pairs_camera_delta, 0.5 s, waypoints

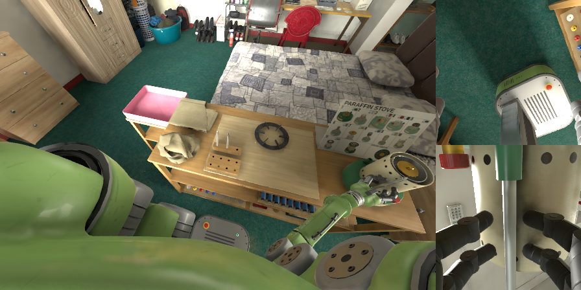R 708 174 619, 95 -27 17, -32 -80 51, 27, tips 19 -21 147, 18 22 147, -18 22 146, -18 -21 147. L -495 289 682, 0 53 85, 70 -60 38, 126, tips 18 74 147, 18 -74 147, -18 -74 147, -18 74 147. Base. Camera 781, 0 -53 -85

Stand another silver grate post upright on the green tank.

R: position x=-83 y=-15 z=+8 rotation rx=-1.9 ry=-5.2 rz=+3.9 grip=+13 thumb thumb_x=+0 thumb_y=-7 thumb_z=+0 index index_x=+0 index_y=+6 index_z=+0 middle middle_x=+0 middle_y=+6 middle_z=+0 ring ring_x=+0 ring_y=-7 ring_z=+0 | L: position x=+0 y=+0 z=+0 | base forward=+0 left=+0 turn_left=+0.0
